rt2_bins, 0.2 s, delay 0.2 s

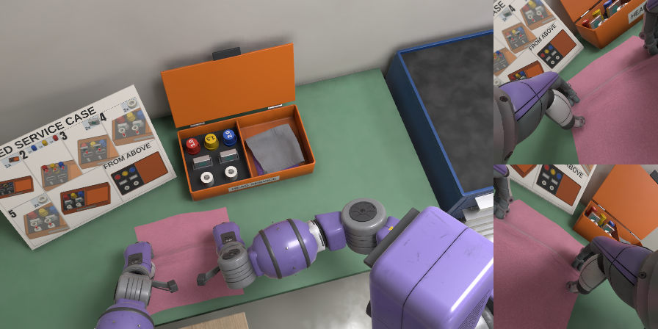R 426 205 15, 0 0 -100, 99 -15 0, 33, tips 15 22 124, 21 70 126, 4 70 125, -12 70 122. L 457 398 15, 1 0 -100, -99 15 -1, 32, tips 15 -23 124, 21 -70 126, 4 -70 125, -12 -69 122. Base. Camera 69 255 1300, 39 -13 -91, -38 -93 -3

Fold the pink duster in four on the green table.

0 128 128 128 128 128 128 207 128 128 128 128 128 128 128 128 128 128 128 128 128 128 128 128 128 128 209 128 128 128 128 128 128 128 128 128 128 128 128 128 128 128
